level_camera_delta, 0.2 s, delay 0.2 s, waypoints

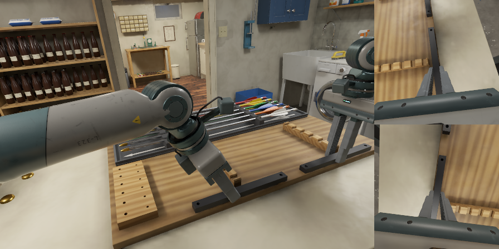R 375 339 476, -9 99 -4, -35 1 94, 19. L 71 337 362, 44 88 16, 35 0 -94, 19. Base. Camera 373, -3 42 91, 100 7 0

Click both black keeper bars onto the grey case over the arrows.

R500492500501500500481 L500494500500500500482 B500500500
